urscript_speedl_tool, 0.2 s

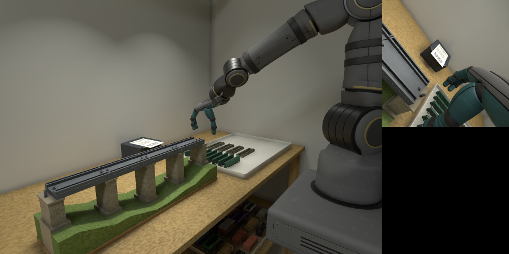R 41 179 748, 4 99 16, -76 -7 65, 65, tips 13 0 105, 18 77 105, 4 78 105. Base. Camera 1181, 0 23 97, 100 1 0

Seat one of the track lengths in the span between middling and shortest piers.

speedl(in_tool([-0.101, -0.017, 0.125, -0.02, 0.06, 0.02]), a=5)
rq_move(51)
set_thumb([0.000, 0.000, 0.000])
set_index([0.000, 0.000, 0.000])
set_middle([0.000, 0.000, 0.000])
set_base([0.000, 0.000, 0.00])
